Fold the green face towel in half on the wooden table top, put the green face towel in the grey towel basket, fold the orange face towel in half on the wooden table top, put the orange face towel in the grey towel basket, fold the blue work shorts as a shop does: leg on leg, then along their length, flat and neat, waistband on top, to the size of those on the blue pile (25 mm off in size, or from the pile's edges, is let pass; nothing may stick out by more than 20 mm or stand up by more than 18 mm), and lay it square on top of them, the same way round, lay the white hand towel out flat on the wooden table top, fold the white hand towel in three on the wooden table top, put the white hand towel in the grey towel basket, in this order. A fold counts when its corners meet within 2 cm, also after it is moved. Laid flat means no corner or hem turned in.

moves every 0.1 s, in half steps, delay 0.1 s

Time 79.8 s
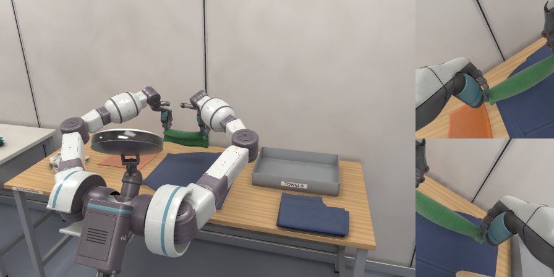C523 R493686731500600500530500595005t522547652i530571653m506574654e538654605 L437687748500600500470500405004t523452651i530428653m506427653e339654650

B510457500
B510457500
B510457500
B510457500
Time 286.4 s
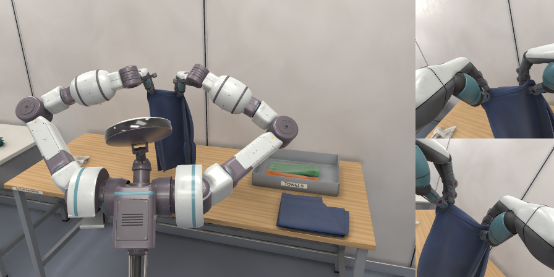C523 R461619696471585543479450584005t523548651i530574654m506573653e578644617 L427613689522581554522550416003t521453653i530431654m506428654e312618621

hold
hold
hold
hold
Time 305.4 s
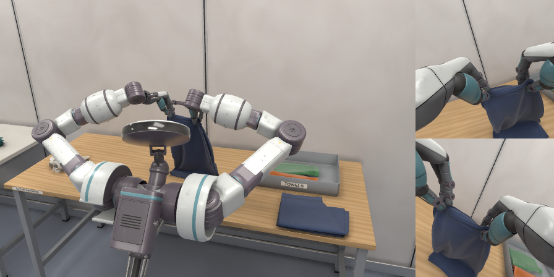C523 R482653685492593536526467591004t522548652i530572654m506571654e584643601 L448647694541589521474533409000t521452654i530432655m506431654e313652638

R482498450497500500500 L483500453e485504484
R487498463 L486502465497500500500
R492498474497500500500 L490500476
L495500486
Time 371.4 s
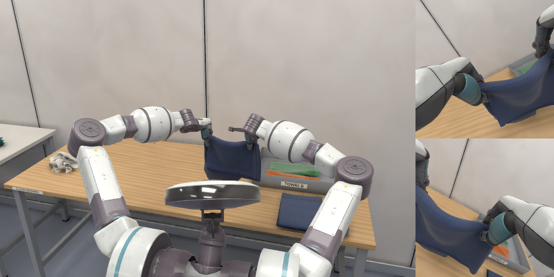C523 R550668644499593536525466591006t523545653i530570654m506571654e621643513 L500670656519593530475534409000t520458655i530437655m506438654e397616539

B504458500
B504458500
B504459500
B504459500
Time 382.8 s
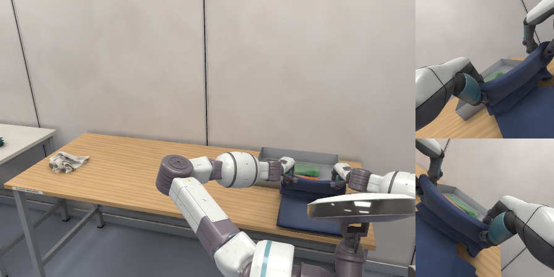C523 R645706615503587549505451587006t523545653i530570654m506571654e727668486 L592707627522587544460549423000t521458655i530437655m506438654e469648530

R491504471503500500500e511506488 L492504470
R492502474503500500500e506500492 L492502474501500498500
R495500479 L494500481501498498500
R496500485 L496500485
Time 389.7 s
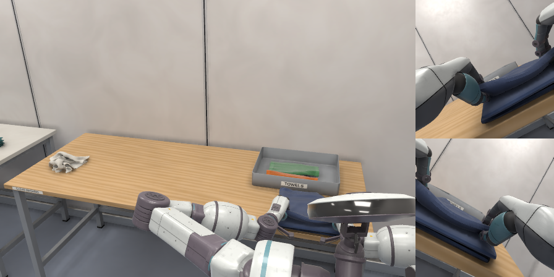C523 R634727575512569572516427567006t523545653i530571654m506572654e731693480 L582728590532568566474573437000t520457655i530437655m506437654e449675518

R496500492503502500500 L498500496501502498500
R497498488503504500500 L498498493502502497500
R495498486503504500500 L498496493502502497500
R495498489503504500500e494502508 L498496493503502500500
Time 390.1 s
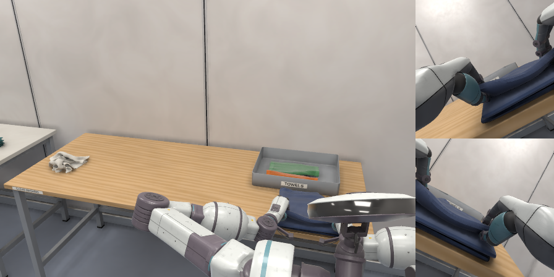C523 R633727574514567573517426565006t522545653i530571654m506572654e730694480 L582728589533567566475574438000t520458655i530437655m506438654e448676518

R497500490503504500500e495502506 L496498495503504500500
R497500488503504500500e492504507 L496500495
R497500488503504500500e492506507 L498502496501504498500
R497500490503504500500e492506507 L501502496501504498500
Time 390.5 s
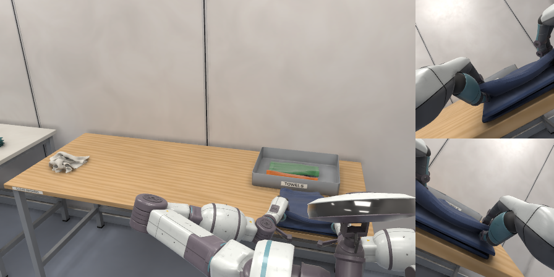C523 R633727572516565574518424563006t522545653i530571654m506572654e729695482 L581727588535565567474576440000t520458655i530437655m506438654e447676516

R498502493 L500502497
R498500496500502500500 L500500497503502500500
R500500497500502500500
hold
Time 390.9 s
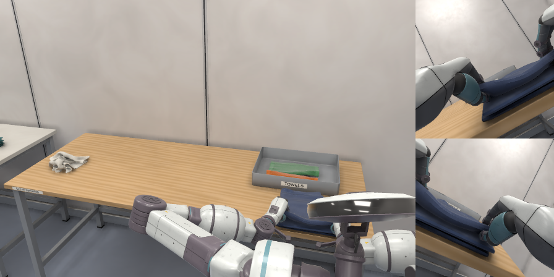C523 R632727570517565574520424562006t522545653i530571654m506572654e728696483 L581727588537564567474577441000t520458655i530437655m506438654e446677515

hold
Rt501516495
Rt501515495i499490497
R498498499t501514495
R498496499t500510497i499493498m500497499
R500496500t500503499i500499499m501500500
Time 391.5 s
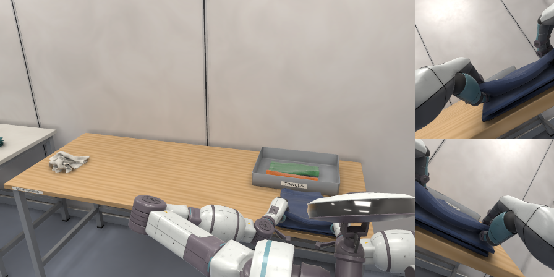C523 R632727570517564574520424561006t522545653i530571654m506572654e728696483 L581727588537564567474577442000t520458655i530437655m506438654e446677515

R502496501t499496500i500505500m500504500 L500500500
R502494504t499497500i500503500m500502500
R502494504t499494500i500506500m500505500
R500494503i500503500m500502500
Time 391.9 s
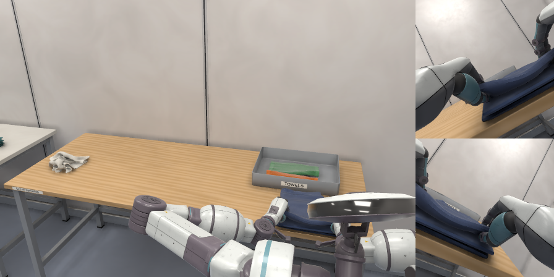C523 R632725571518564575520424561013t521541653i529574654m506575654e728696483 L581727588537564567474577442000t520458655i530437655m506438654e446677515

R500496503t500493500i500505500m500505500
R500496503t500496500i500502500m500502500
R502496504t500496500i500504500m500505500
R500494503t500499500m500502500
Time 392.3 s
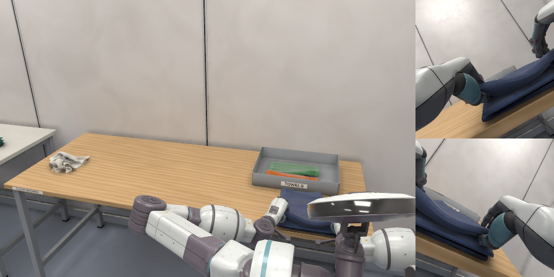C523 R632725571518564574520424561024t521535653i530579654m506579654e728695483 L581727588537564567474577442000t520458655i530437655m506438654e446677515

R500494503t500497500i500505500m500505500
R502494501t500499500i500502500m500502500
R501496496t500496500i500505500m500505500e503492500
R497498488t500499500i500502500m500502500e502494501
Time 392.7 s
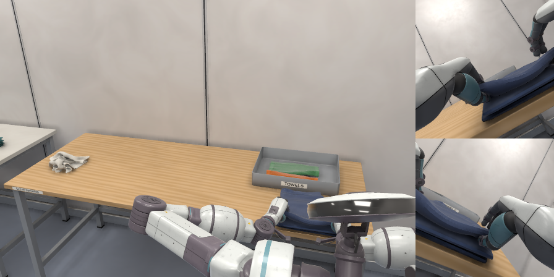C523 R633724572518564574520424561031t521532653i530583654m506583654e728695483 L581728588537564567474577442000t520458655i530437655m506438654e446677515

R495498479t500496500i500505500m500505500
R494500474t500498500i500501500m500501500
R494500468t500495500i500504500m500504500
R493500465t501495500i500505500m500505500e500502500
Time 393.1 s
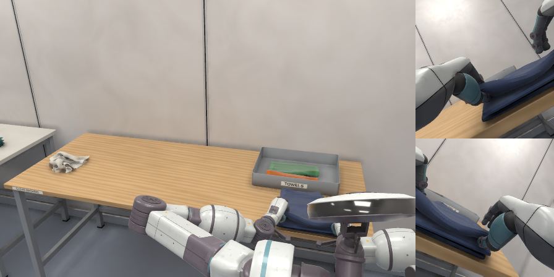C523 R631723567517564575520424561038t521529653i530587654m506587654e728695483 L581727588537564567474577442000t520458655i530437655m506438654e446677515

R494500468e499500502
R492502474e499502502
R493502482t500499500
R497500490
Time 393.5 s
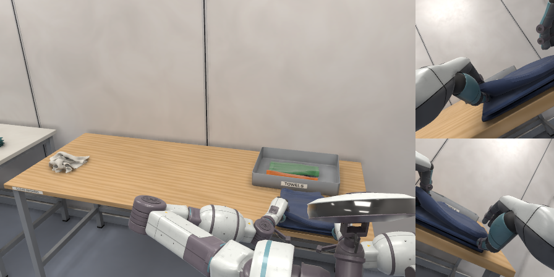C523 R630724561517564575520424561047t522525653i530592654m506592654e728696482 L581727588537564567474577442000t520458655i530437655m506438654e446677515

hold
R500500500
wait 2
L497502500i499510496
L497504500t503477493i499506498m500503498
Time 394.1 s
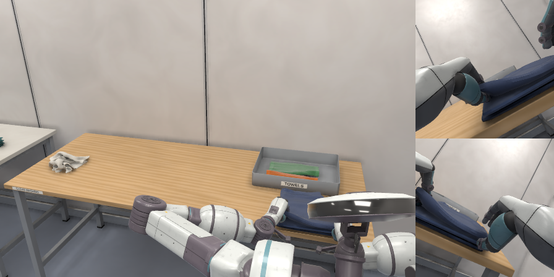C523 R630724560518564574520424561047t522524653i530592654m506592654e728696483 L581727588537564567474577442000t520458655i530437655m506438654e446677515

Lt502488497i500500499m500497500
L499500502t501492498i500496500
L499496504t501496499i500492501m500494501
L501494506t501492498i500494500m500498500
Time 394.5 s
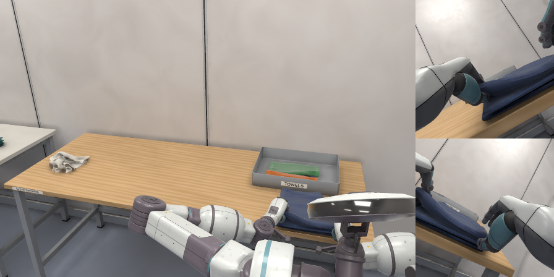C523 R630723560518564574520424561047t522524653i530592654m506592654e728696483 L581728588537564567474577442002t520457655i530434656m506434654e446677515

L502494504t502495497i500490499m500495500
Lt502492497i500498496m500499500
L500496503t502498498i500495496m500496500
L502494504t501500499i500496497m500496500
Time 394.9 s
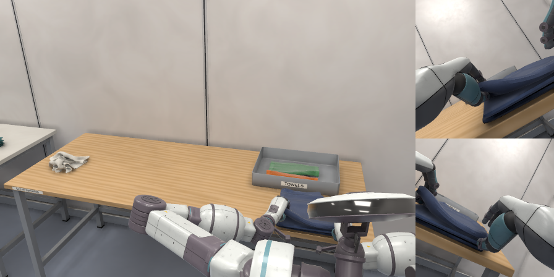C523 R630723560518564574520424561047t522524653i530592654m506592654e728696483 L581727588537564567474577442004t521452652i530426654m506430654e446677515

L502494504t501506500i500493499m499492500
L502496501t500507500m500494500
L500496503t500511500i500497502m500494500
L502494501t499508501i500500502
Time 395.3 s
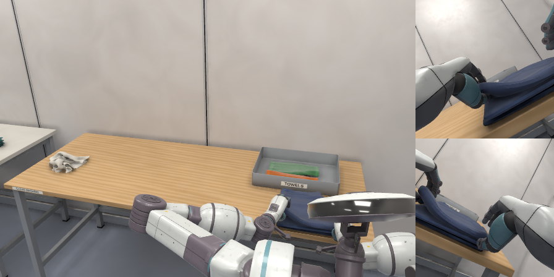C523 R630723560518564574520424561047t522524653i530592654m506592654e728696483 L582726589537564567474577442016t522458652i530419653m506423654e446676515

L498496496t499508501i500498502m500495500
L495496489
L493496480t500506500i500495500m500494500
L490496470t500501500i500499500m500499500e486510482
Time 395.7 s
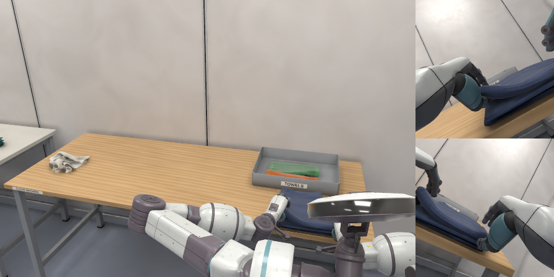C523 R630724560518564574520424561047t522524653i530592654m506592654e728696483 L581725588537564567474577442029t521467653i530417655m506417654e446676515

L489498465t500503500i500497500m500497500
L487500463t500505500i500495500m500495500
L487500463t500507500i500493500m500492500
L487502463m500494500
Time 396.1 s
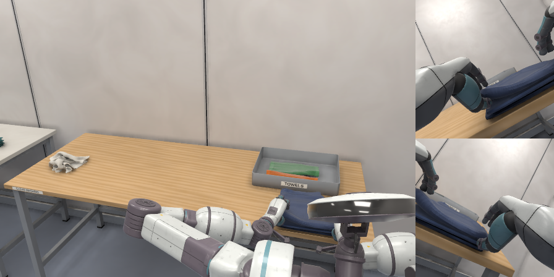C523 R630723560517564574520424561047t522524653i530592654m506592654e728696483 L579724581537564567474577442038t521471653i530413655m506413654e442677511

L490502470i500497500
L491502479
L495502489
hold
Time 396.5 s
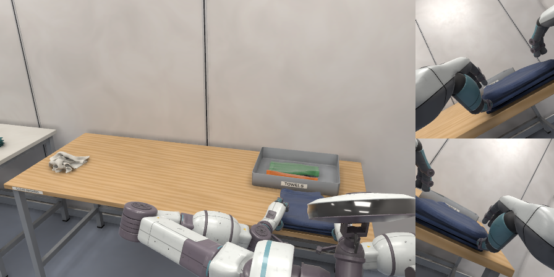C523 R630723560517564574520424561047t522524653i530592654m506592654e728696483 L577725575537564567474577442047t521475653i530409655m506408654e440678507

hold
L500500500
Rt500499500 Lt500501500i500499500
R501498498496500502500 L501498498494498501500
R502498497490498503500t500498500i500501500m500501500 L502498497489496505500t500502500m500499500
R505498496482498504500 L505496494482492507500i500499500
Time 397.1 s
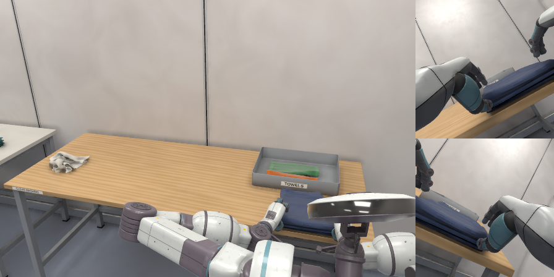C523 R630724560517565574520424562048t521524653i530592654m506592654e728696483 L576725575537564567474577441047t521476653i530408655m506408654e439678507

R506496495478498506500t500498500i500502500m500502500e513476489 L503496492479490509500i500499500m500498500
R505494496475498507500e513472489 L505496494477490511500t500502500i500498500m500498500
R505496496475498507500t500498500i500502500m500502500 L505496494476490510500
R504498498475498507500 L504496495476490510500t501502500i500498500m500498500
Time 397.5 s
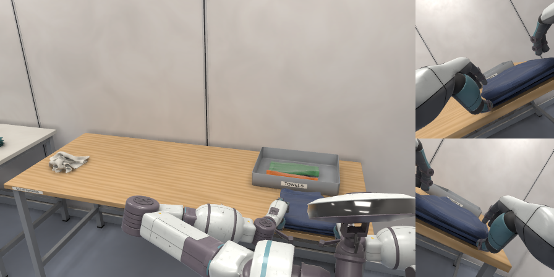C523 R631723559514574566522433571051t521522653i530593654m506594654e731692480 L577725573530574560474567431050t521477653i530407655m506407654e442673510

R504498501475498507500t500498500i500502500 L502498497476490510500m500499500
R503498502478498506500m500501500e506478495 L503498500479492509500t500502500i500498500m500498500
R502502501484498505500 L503502500484494508500i500499500m500499500
R501512498490500503500 L501512498492496504500t500501500e513500512
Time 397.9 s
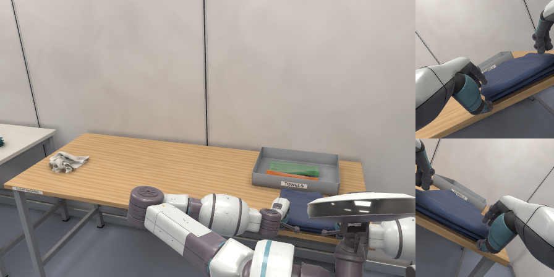C523 R631723558509586550524449583055t521521653i530596654m506595654e732688479 L577725572520586547475551417054t521479653i530405655m506405654e446667514

R500522497496500502500 L501524498
R498530499 L498532499
R500530500e500512497 L500530500500500500500
R500528497 L498528499
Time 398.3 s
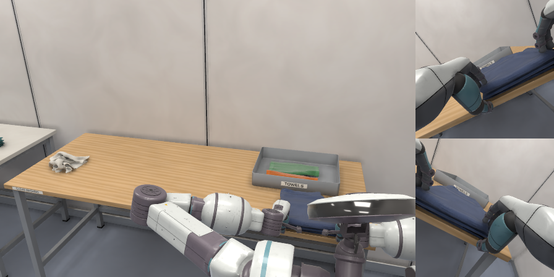C523 R631727558508588546524453585055t521520653i530596654m506596655e733690478 L577728571518588544476547415055t521480653i530404655m506404654e448668516

R500522497 L500522500
R498518499 L500518500
R500512500 L500514500
R500510500
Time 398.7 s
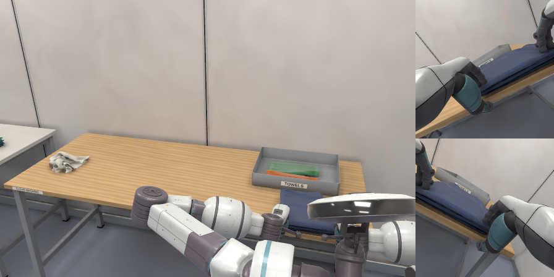C523 R631732558508588547524453585056t521520653i530596654m506596655e732692478 L577733571518588544476547415056t521480653i530404655m506403654e448670517

L500506500
hold
Li500502500
Ri500499500 Lm501501500
Li499503499m501502500
Ri500498500
Rm500498500
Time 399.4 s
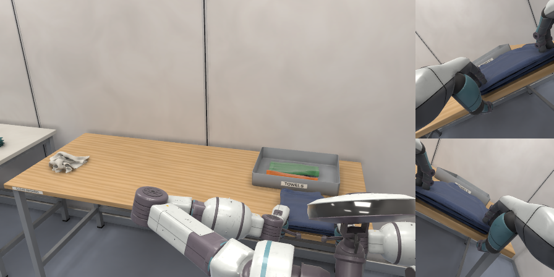C523 R631732558508588547524452585057t521520653i530597654m506597654e732693478 L577734571518588545476548416056t521480653i529403654m506404654e448670517

Li500503500
hold
Lm500501500
hold
R502506501 Li500504500
R500498503 L500498503m499502500
R500490503 L500488503
R502480504m500498501e503482500 L500478503
R500470503e500476503 L502470501
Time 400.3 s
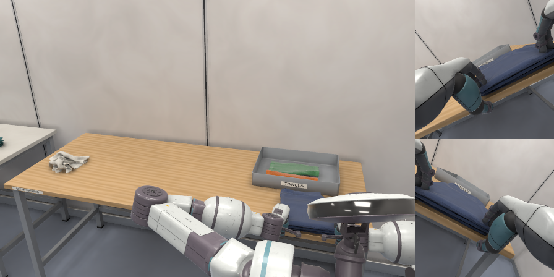C523 R631731558508588547524453585055t521520653i530595654m506596654e732693478 L577732571518588544476547415054t521480653i530406654m505405654e448669517

R498464503i500501500e498476506 L504464501m500499500
R493468502m500501499 L507466500i500498500
R490472503 L513472499
R489476505 L516476499i500497500m501499500
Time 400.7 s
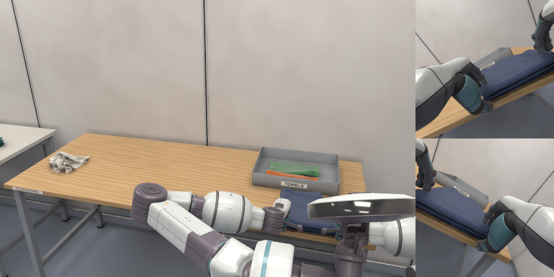C523 R630724558507588546524453585055t521520653i530596654m506595655e732688479 L578725572518588544476547415054t521480653i529406654m505405654e448666517

R490480503m500501500 L516482499
R492488501 L511486498
R494494501
hold
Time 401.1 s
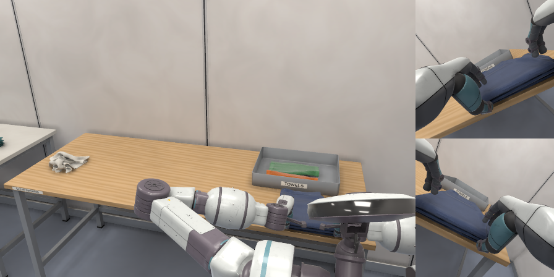C523 R629721559507588546524453585056t521520653i530596654m506596654e731687481 L581722571518588544476547415056t521480653i530404654m506404654e451664519

hold
hold
hold
R504496508497498500500t500499500m500501500 L499496509496500502500t500501500m500499500
R507492515493496500500t500498500i500502500m500502500 L499490519493500502500t500502500i500499500m500498500
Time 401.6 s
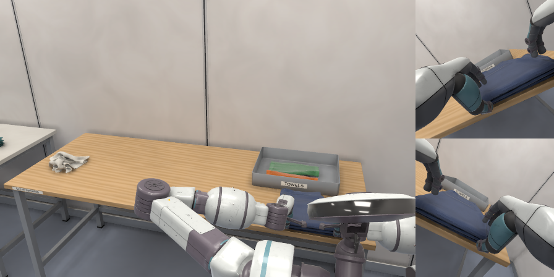C523 R628721559507588546524453585056t521520653i530596654m506596654e730686482 L581722571518588544476547415056t521480653i530404654m506404654e451663519

R511486525489492502500e512474487 L497484528488500503500e500488497
R514482532485490504500 L495482534483500503500i500498500
R514482535482488504500t500499500i500501500m500501500 L496482539483498503500t500501500m500499500
R512486534482488504500t500498500i500502500m500502500 L499484539483498503500t500501500i500498500
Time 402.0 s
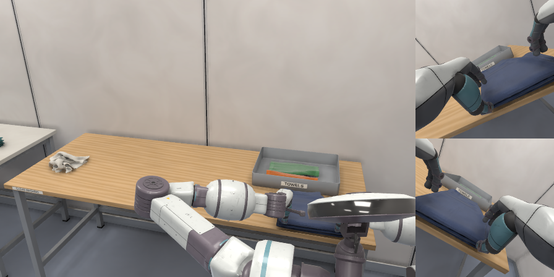C523 R630718564504592538520462590059t521518653i530598654m506598654e732682480 L580719577516592535475538411059t521482653i530403654m506402654e451661518

R513486537484490505500 L501488540482500504500t500502500i500498500m500498500
R513490537484490505500e505480494 L502490538482500504500
R510492537482488504500t500498500i500501500m500501500 L502492538483500503500t500502500i500498500m500498500
R510496537483488503500i500501500 L504496538485500504500
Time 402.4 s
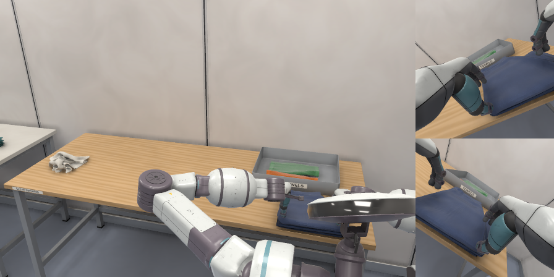C523 R633716571499597526513474596062t521517653i530599654m506600654e734679478 L580717585513596523475526407062t521483653i530401654m506400654e453656520

R512500538486490502500 L506500539485498504500
R511504540487492501500 L509502541488498503500e526494522
R508506543487492501500 L511504545488498503500
R507506545487492501500 L510508547488498503500
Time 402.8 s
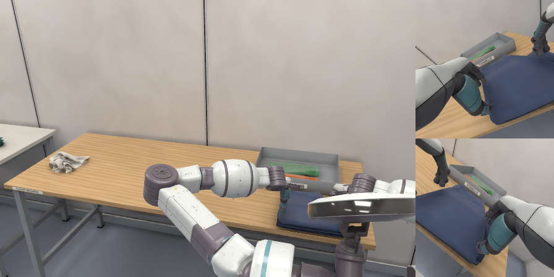C523 R635716579497599515506485599064t521516653i530600654m506600654e732677480 L581717593511599513475515404064t521484653i530400654m506400654e458652523

R507510542487492501500e482490521 L510510544486500502500
R507512538486492499500e481492523 L509514539488500503500
R505514531486492499500e483498520 L506516532488498503500
R502518524488494499500e484504518 L504518525488498503500
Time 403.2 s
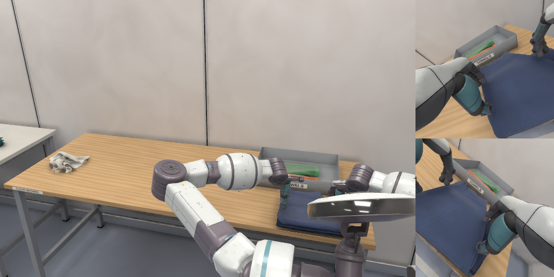C523 R636718587496600504500496600064t521515653i530600654m506600654e729675484 L583719601508600503476505403064t521484653i530400654m506400654e465651528

R501526516493496500500e493508510 L503524517
R501534508 L501532508
R499532504 L500534503
R499528502 L500528500
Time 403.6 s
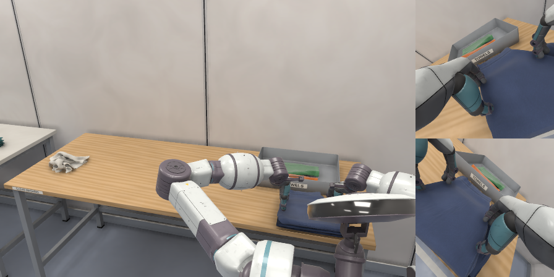C523 R636723590497600499498501600064t521515653i530600654m506600654e726677487 L583724604507600498476500403064t521484653i530400654m506400654e469652531

R498522499 L500522500
R500516500 L500516500
hold
R500510500500500500500
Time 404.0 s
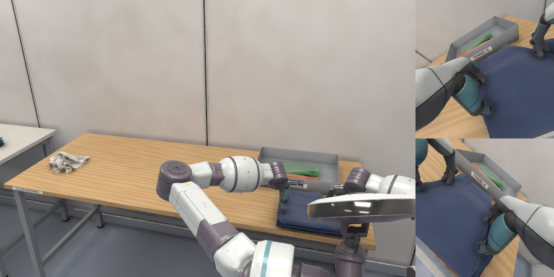C523 R636727590496600500498500600064t521515653i530600654m506600654e726679487 L583729604507600499476501403064t521484653i530400654m506400654e469653532

hold
Rm500501501 Lt500501500
R500508500t500500501 Lm499500500
R500500500 L499494502
R500490500 L500484503i500500501
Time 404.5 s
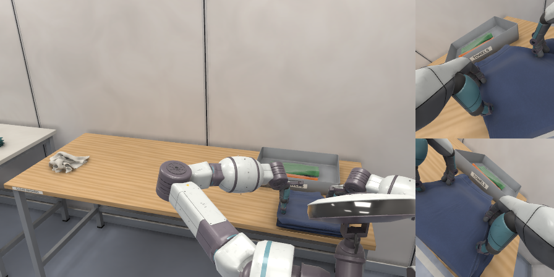C523 R636727590496600500498500600064t521516653i530600654m506600655e726679487 L583729604507600499476501403064t521484653i530400654m506400654e469653532

R500476500t501500500i501501501 L500472503
R500466503i501500501e500478500 L502464501t500499500
R500466503500496500500m500500499 L502468501i500501500m501501500
R500476507499494502500t500501500i500498500m500499500 L501476506497500500500t500498500m501502500
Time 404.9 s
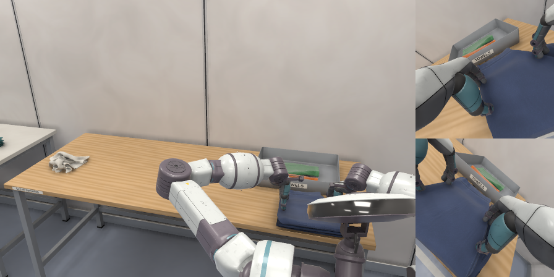C523 R636722590496600500498500600065t522516654i530601655m506601655e726677487 L584723604507600499476500403065t521485653i530399655m505400654e469651531

R499488519497490500500t500503499i499498499m500498499 L504486518t500498500m501501500
R498492530497486500500t499501500i499499499 L508490530497500500500t500492500i500504500m500502500
R496492539497486500500t500502500i500498500 L510494537497500500500t500497500m500503500
R497494545497486500500t499500500i500499500m500499500 L511494543497500498500t500497500i500503499m500502500e523506517
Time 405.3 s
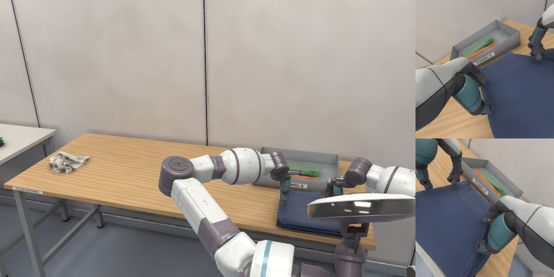C523 R636719594496600498489502599061t522518653i530599654m506599654e725676489 L584720609507600497476498403058t521480653i530402655m506401654e471649532

R495494548498486503500 L511496543t500492499i500506499m500504499
R495498548499486502500t500501500 L508498543498500499500t500498500i500503500m500502500
R495502544499492502500 L511500540t500499500i500502500
R494502542500496500500i500499500m500499500e476496522 L513500539t500496500i500505500m500503500
